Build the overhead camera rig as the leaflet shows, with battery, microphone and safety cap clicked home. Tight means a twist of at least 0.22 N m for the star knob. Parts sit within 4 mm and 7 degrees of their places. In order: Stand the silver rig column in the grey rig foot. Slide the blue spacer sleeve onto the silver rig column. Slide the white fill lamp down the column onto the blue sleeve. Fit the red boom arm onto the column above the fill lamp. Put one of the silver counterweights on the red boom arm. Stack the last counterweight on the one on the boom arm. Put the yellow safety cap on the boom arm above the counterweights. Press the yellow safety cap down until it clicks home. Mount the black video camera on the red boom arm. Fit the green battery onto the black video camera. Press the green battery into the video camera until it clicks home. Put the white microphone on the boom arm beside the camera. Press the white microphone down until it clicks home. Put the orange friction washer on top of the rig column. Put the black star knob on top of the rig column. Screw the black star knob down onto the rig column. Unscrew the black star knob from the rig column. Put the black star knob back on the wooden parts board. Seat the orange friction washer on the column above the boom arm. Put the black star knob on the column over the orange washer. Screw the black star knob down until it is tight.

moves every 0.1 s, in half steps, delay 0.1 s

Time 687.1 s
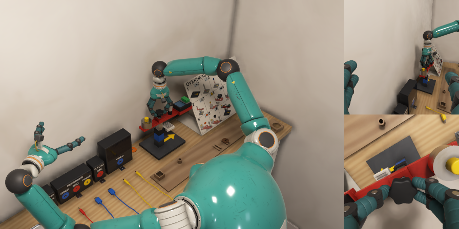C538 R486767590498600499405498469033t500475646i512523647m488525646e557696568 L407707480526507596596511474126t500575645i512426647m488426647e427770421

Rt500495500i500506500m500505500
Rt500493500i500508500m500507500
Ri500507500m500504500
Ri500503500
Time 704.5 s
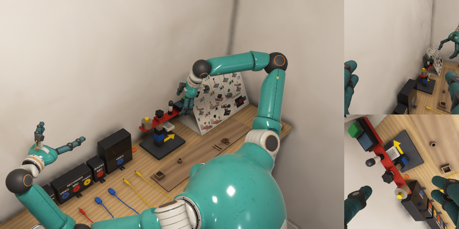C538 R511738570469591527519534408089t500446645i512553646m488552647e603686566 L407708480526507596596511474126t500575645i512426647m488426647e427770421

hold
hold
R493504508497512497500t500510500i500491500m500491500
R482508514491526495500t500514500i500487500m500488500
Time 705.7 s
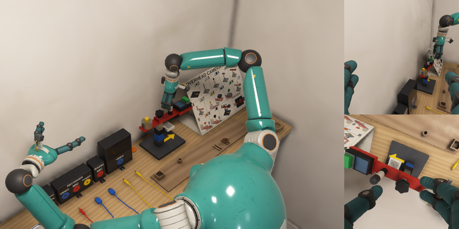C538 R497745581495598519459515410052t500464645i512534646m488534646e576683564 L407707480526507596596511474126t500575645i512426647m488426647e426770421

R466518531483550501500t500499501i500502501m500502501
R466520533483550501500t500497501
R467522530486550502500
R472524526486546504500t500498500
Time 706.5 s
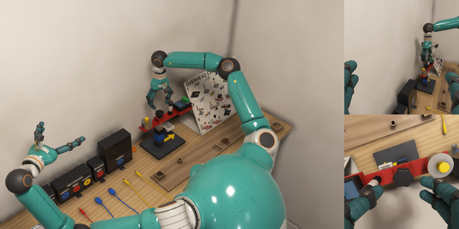C538 R487755591499600499413499450054t500464646i512535647m488535647e557693567 L407707480526507596596511474126t500575645i512426647m488426647e426770421

hold
hold
R499516498
R497534499
R497544499
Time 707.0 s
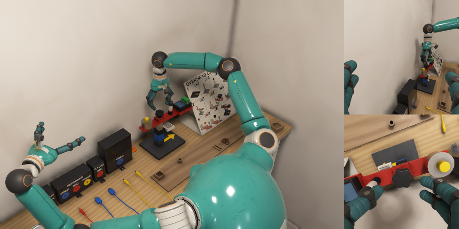C538 R487757591499600499412498452054t500464646i512535647m488535647e558694567 L407707480526506596596511474126t500575645i512426647m488426647e426770421

R497542499
R499536498
R501526497
R500514500
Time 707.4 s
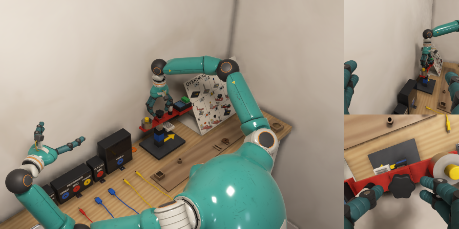C538 R486766590499600499412498452054t500464646i512535647m488535647e557697569 L407707480526507596596511474126t500575645i512426647m488426647e426770421

hold
R500500500
Rt500504500i500496500m500495500
Rt500505500i500495500
Rt500505500i500495500m500494500
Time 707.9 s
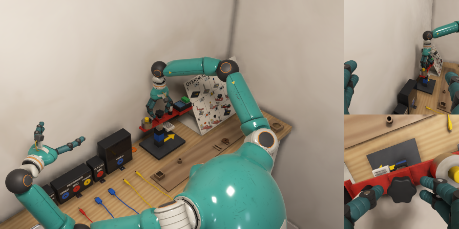C538 R486768590499600499412498452054t500464646i512535647m488535647e557697569 L407707480526507596596511474126t500575645i512426647m488426647e426770421

Rt500505500i500495500m500494500
Rt500505500i500494500m500494500
Rt500505500i500494500m500494500
Rt500505500i500494500m500494500
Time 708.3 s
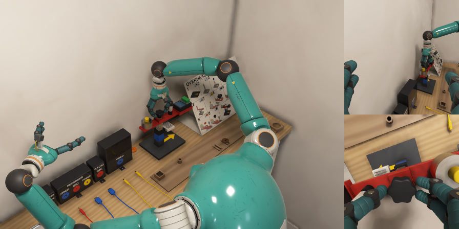C538 R486768590499600499412498452040t500471646i512528647m488527647e557697569 L407707480526507596596511474126t500575645i512426647m488426647e426770421

Rt500505500i500494500m500494500
Rt500500499i500494500m500499500
Rt500509497i500494498m500492497
Rt500526490i500482493m500479492
Rt500539480i500471487m500469486
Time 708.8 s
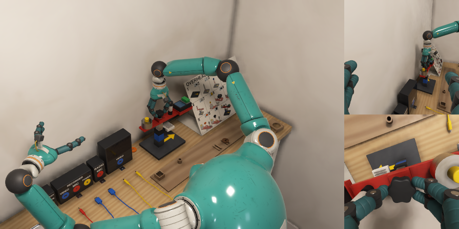C538 R486768590499600499412498452031t500475645i512522647m488522647e557697569 L407707480526507596596511474126t500575645i512426647m488426647e426770421

Rt500542476i500468485m500466484
hold
Ri500468484m500465483
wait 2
R500500500500492500500
R500500500500480500500
R500500500500468500500
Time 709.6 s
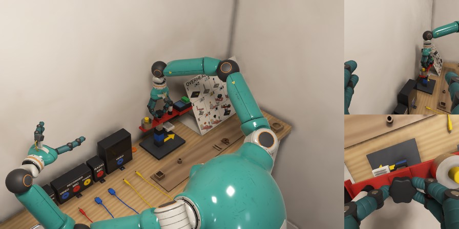C538 R486768590498600498413498450029t500476645i512522646m488522647e557697570 L407707480526507596596511474126t500575645i512426647m488426647e426770421

R498500501500456500500e497502499
R498500501500428500500
R498500501500402500500
R498500501500390500500
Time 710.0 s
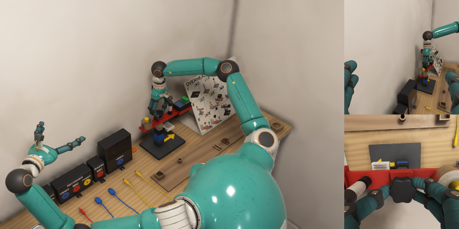C538 R486768590498600498430498429029t500476645i512522646m488522647e557698570 L408707480526506596596511474126t500575645i512426647m488426647e427770421

R498500501500388500500
R498500501500388500500
R498500501498388501500
R497500499499388503500
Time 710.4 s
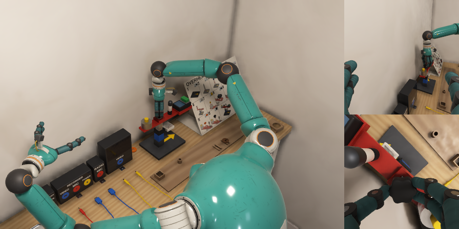C538 R486768591499600499503499400029t500476645i512522646m488522647e558703573 L407707480526507596596511474126t500575645i512426647m488426647e427770421

R499500498501388502500e502508505
R499500498500388500500
R498500496500386500500
R497500499498388501500
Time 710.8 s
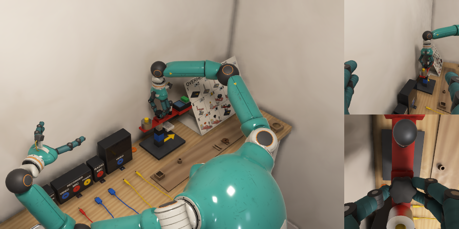C538 R486768590499600499583500444029t500477644i512522646m488522647e559706574 L408707480526506596596511474126t500575645i512426647m488426647e427770421

R499500498498388501500
R499500498500388500500
R501500497500388500500e502506504
R499500498498388501500
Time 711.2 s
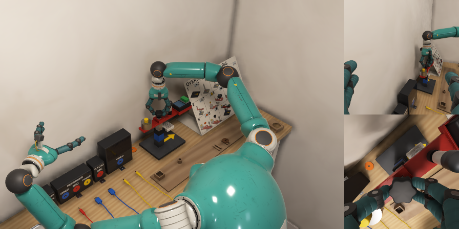C538 R485768590499600499597501525029t500477644i512522646m488522647e559709576 L407707480526507596596511474126t500575645i512426647m488426647e427770421

R502500499500388500500
R502500499501388502500
R502500499498388501500
R502500499500388500500
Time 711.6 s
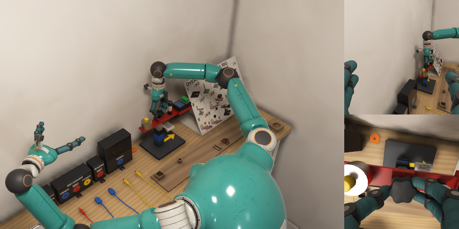C538 R486768590499600499546502589029t500477644i512522646m488522647e560712577 L407707480526506596596511474126t500575645i512426647m488426647e426770421

R499500498500388500500e501506502
R500500500500388500500
R500500500498388501500
R503500501498388501500
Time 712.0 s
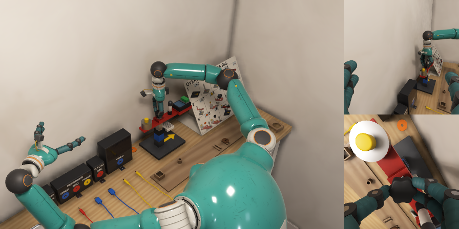C538 R486768590499600499475501597029t500477644i512522646m488522647e560714578 L407708480526507596596511474126t500575645i512426647m488426647e426770421

R503500501501396502500t500531485i500474489m500472489
R500500500500432500500t500511496i500491497m500490497
R500500500500472500500t500499500i500501500m500501500
Rt500498500i500502500m500502500
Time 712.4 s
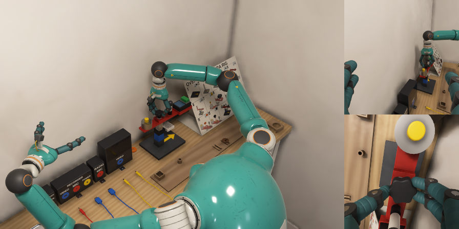C538 R486768590499600499413500549030t500476645i512522646m488523647e560716579 L407707480526507596596511474126t500575645i512426647m488426647e426770421

Rt500498500i500503500m500503500
Rt500497500i500504500m500504500
Rt500492501i500509500m500509500
Ri500507500m500507500
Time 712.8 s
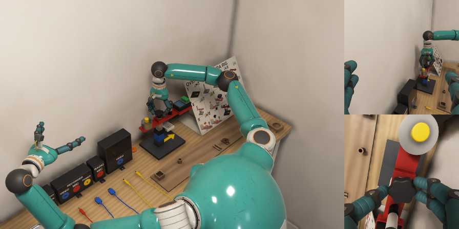C538 R486768590499600499411499546038t500472645i512527647m488527647e560716579 L407707480526507596596511474126t500575645i512426647m488426647e426770421

Rt500496501m500504500
R500500500500502500500t500499500
R500500500500534500500e498490496
R497498499499580498500
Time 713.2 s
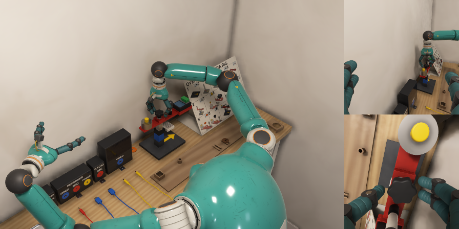C538 R486768590499600499413500549049t500466646i512532647m488533647e560716579 L407707480526507596596511474126t500575645i512426647m488426647e426770421

R497496499500608500500
R499502498500616500500
R500500500500616500500
R500500500499616498500e497484493
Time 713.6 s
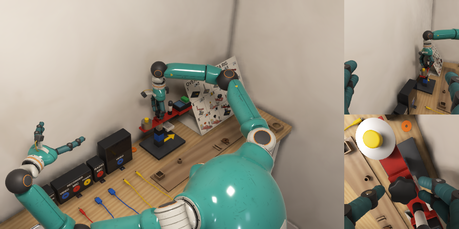C538 R486767590499600499464501593049t500466646i512533647m488533647e560714578 L407708480526507596596511474126t500575645i512426647m488426647e427770421

R498500501501616497500
R498498501502616499500
R500502500500616500500
R501500502500616500500
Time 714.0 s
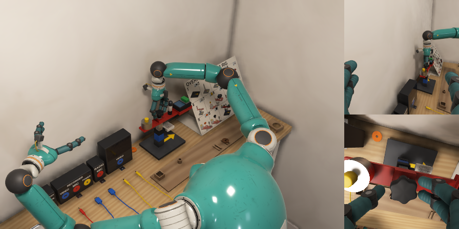C538 R486767590499600499558502582049t500466646i512533647m488533647e559711577 L407708480526507596596511474126t500575645i512426647m488426647e427770421

R498500501501616497500e496482491
R498500501501616497500
R499500503500616500500
R502498504500618500500
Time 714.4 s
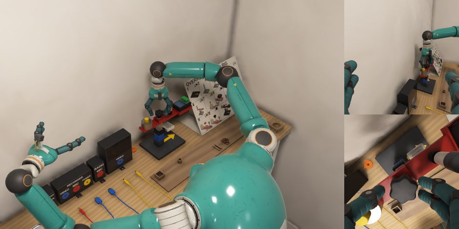C538 R485768590499600499600501509049t500466646i512533647m488533647e558708576 L407708480526507596596511474126t500575645i512426647m488426647e427770421

R503500501502616499500
R500500500502616499500e495480489
R500500500499616498500
R501498502499616498500
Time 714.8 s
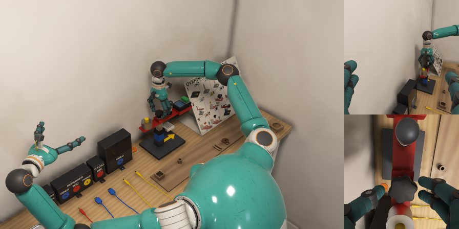C538 R485767590499600499578500437049t500466646i512533647m488533647e559705574 L408707480526507596596511474126t500575645i512426647m488426647e427770421

R503502501502616499500
R503500501502616499500
R503500501500616500500e494478487
R502500499499616498500
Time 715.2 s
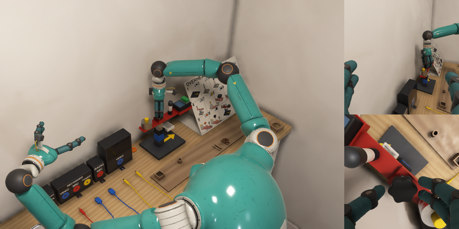C538 R486767591499600499491499400049t500466646i512533647m488533647e558702573 L407707480526507596596511474126t500575645i512426647m488426647e427770421

R501498497501616497500
R502500499502616499500t500502500i500498500m500497500
R500500500500582500500t500505500i500495500m500494500
R500500500500538500500t500505500
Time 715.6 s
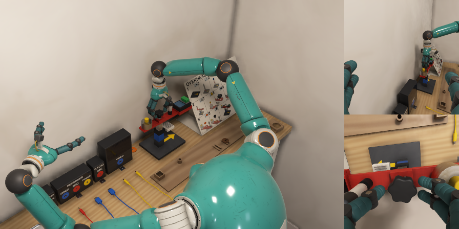C538 R486767590499600499419498441047t500467646i512532647m488531647e557698569 L407707480526506596596511474126t500575645i512426647m488426647e427770421

Rt500505500i500495500m500494500
Rt500505500i500495500m500494500
Rt500505500i500495500m500494500
Rt500505500i500495500m500494500
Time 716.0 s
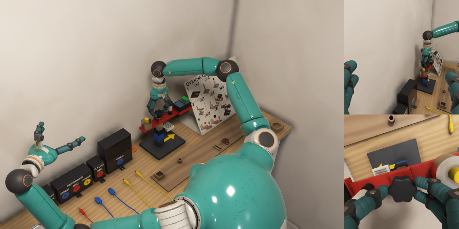C538 R486767590499600499414498448035t500473646i512526647m488525647e557697569 L407707480526507596596511474126t500575645i512426647m488426647e427770421

Rt500500499i500495500m500499499
R500502500500466500500t500509497i500494498m500492497
R501502502498418501500t500520492i500486495m500484494
R501500502498390501500t500530487i500479492m500477491
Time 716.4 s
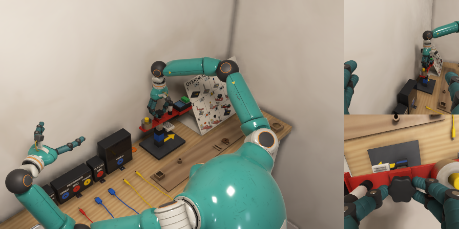C538 R486767590499600499426498433032t500474645i512523647m488523647e557698569 L407707480526507596596511474126t500575645i512426647m488426647e427770421

R498500501500384500500t500530487i500479492m500477491
R497500499501384502500
R497500499499384503500e503512507
R498500501498384501500
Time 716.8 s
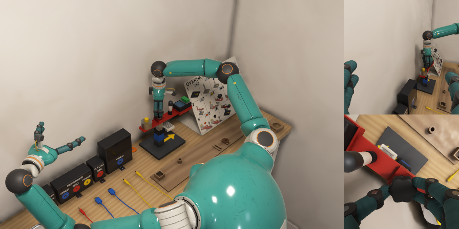C538 R486767591499600499503499400029t500476645i512523646m488522646e558702572 L407707480526507596596511474126t500575645i512426647m488426647e427770421

R497500499500384500500i500478491
R497500499501384502500
R497500499498382501500
R499500498498384501500
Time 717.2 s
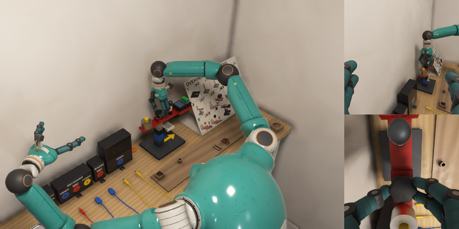C538 R485767590499600499578500438029t500476645i512523646m488522646e559705574 L407707480526507596596511474126t500575645i512426647m488426647e427770421

R498500496500384500500e502510505
R499500498501382502500
R499500498498382501500
R502500499500384500500
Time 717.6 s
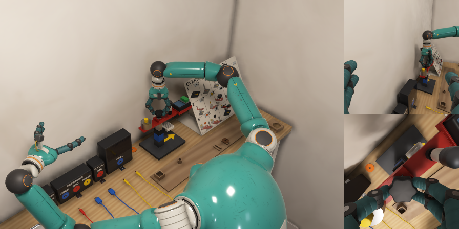C538 R485767590499600499600501510029t500476645i512523646m488522646e559708576 L407708480526507596596511474126t500575645i512426647m488426647e427770421

R499500498500384500500e503510503
R502500499500384500500
R501500497498384501500
R500500500498384501500
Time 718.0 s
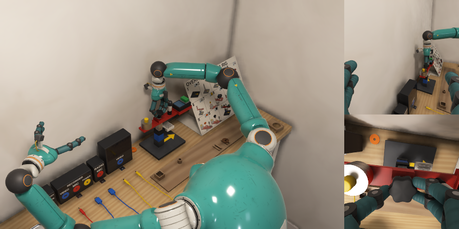C538 R486767590499600499547502588029t500476645i512523646m488522646e559711577 L407707480526506596596511474126t500575645i512426647m488426647e427770421

R500500500500384500500e501506502
R500500500501382502500
R502500499501382502500
R501500502500384500500
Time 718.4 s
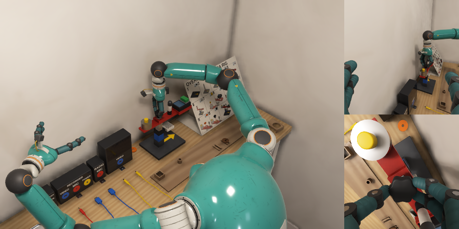C538 R486767590499600499462501593029t500476645i512523646m488522646e560714578 L407707480526507596596511474126t500575645i512426647m488426647e427770421

R501500502500386500500t500525490i500480493m500479493
R500500500500416500500t500512496i500491497m500490497
R500500500500462500500t500499500i500501500m500501500
R500500500500490500500t500498500i500502500m500502500
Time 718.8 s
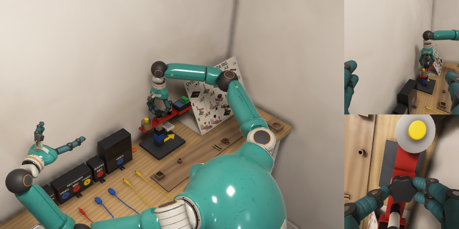C538 R486767590499600499413499550030t500476645i512523646m488523647e560716579 L407707480526507596596511474126t500575645i512426647m488426647e427770421

Rt500498500i500503500m500503500
Rt500497500i500503500m500503500
Rt500493500i500507500m500508500
Rt500493500
Rt500496500m500505500
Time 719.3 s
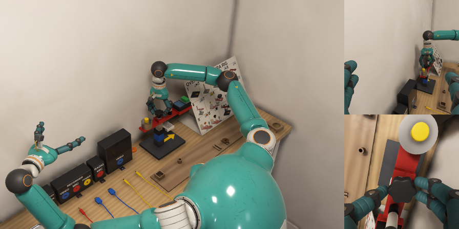C538 R486767590499600499411499546038t500472645i512527646m488527647e560716579 L407707480526507596596511474126t500575645i512426647m488426647e427770421

hold
R500500500500518500500
R499500498500562500500t500500501e498488496
R499498498499600498500
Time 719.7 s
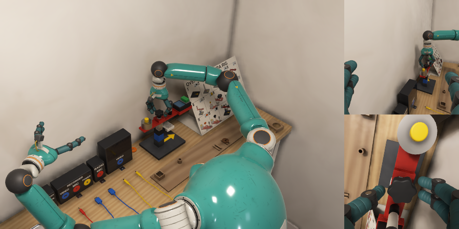C538 R486767590499600499414500550049t500467645i512532646m488532647e560716579 L407707480526507596596511474126t500575645i512426647m488426647e427770421

R500498500500614500500
R498500501500618500500
R498500501500618500500e498484495
R497500499501616497500
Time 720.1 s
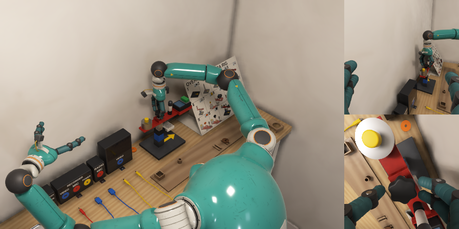C538 R486767590499600499476501597049t500467646i512532646m488533647e560714578 L407707480526507596596511474126t500575645i512426647m488426647e427770421

R497500499501616497500
R500500500500616500500
R501500502500618500500
R501500502500618500500e499484494
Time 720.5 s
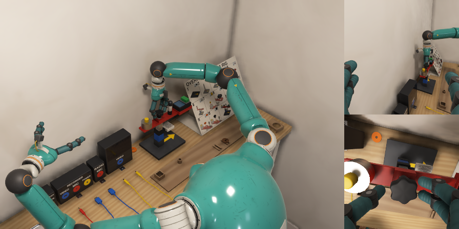C538 R485767590499600499560502580049t500467646i512532646m488533647e559711577 L407707480526506596596511474126t500575645i512426647m488426647e427770421

R498500501502616499500
R499500503501616497500
R499500503499616498500
R501500502500616500500e499484492
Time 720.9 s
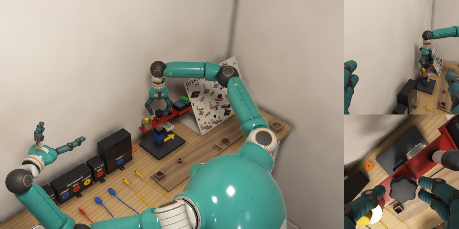C538 R485767590499600499600501505049t500467646i512532646m488533647e559708576 L407707480526506596596511474126t500575645i512426647m488426647e427770421

R503500501502616499500
R503498501502618499500
R501502502499618498500
R501500502500616500500e496482491
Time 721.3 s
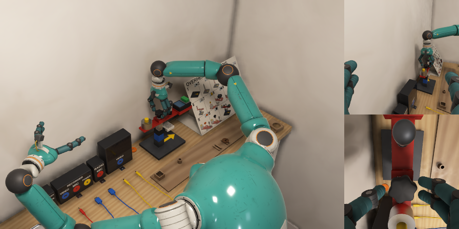C538 R486767590499600499575500434049t500467646i512532646m488533647e559705574 L408707480526506596596511474126t500575645i512426647m488426647e427770421

R502500499502616499500
R502500499501616497500
R502500499499616498500
R503500501500618500500
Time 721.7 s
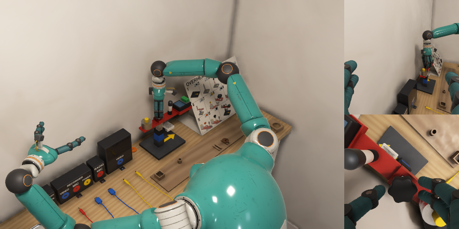C538 R486767590499600499498499400049t500467646i512532646m488533647e558702572 L407707480526507596596511474126t500575645i512426647m488426647e427770421

R502500499502618499500e496478486
R502500499502600499500t500506500i500495500m500495500
R502500499500556500500
R500498500500520500500t500506500i500495500m500495500
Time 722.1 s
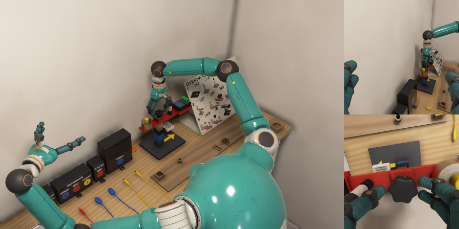C538 R486767590499600499418499443047t500468646i512532646m488532647e557698570 L407708480526507596596511474126t500575645i512426647m488426647e427770421

Rt500506500i500495500m500495500
Rt500506500i500495500m500495500
Rt500506500i500495500m500495500
Rt500504498i500498499m500497499
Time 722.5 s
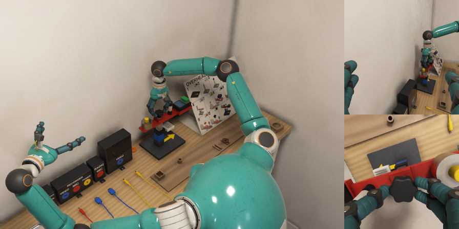C538 R486767590499600499413499451035t500475646i512526647m488526647e557697569 L407707480526507596596511474126t500575645i512426647m488426647e426770421

R500500500500480500500t500516494i500489497m500489497
R500500500498436501500t500526488i500481493m500481493
R498500501498400501500t500530486i500477492m500477492
R498498501501386502500
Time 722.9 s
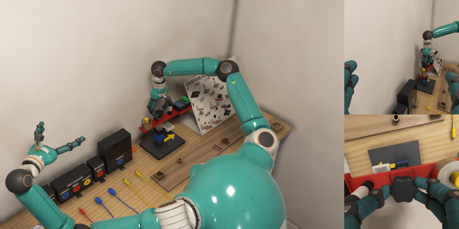C538 R486767590499600498426498433030t500477645i512525646m488525647e557699570 L407707480526507596596511474126t500575645i512426647m488426647e426770421

R498498501501382502500i500477492m500477492e503512507
R497498499500382500500
R497500497500382500500
R497500499498384501500
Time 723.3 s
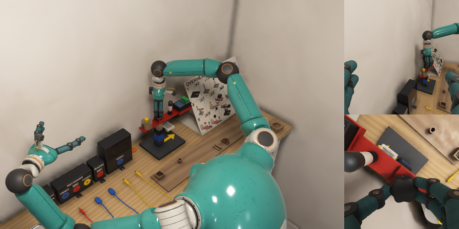C538 R486767591499600499503499400030t500478645i512525646m488524646e558702572 L408707480526506596596512474126t500575645i512426647m488426647e427770421

R500498500498384501500
R499498498500384500500
R499500498501382502500
R499500498498382501500e502510505
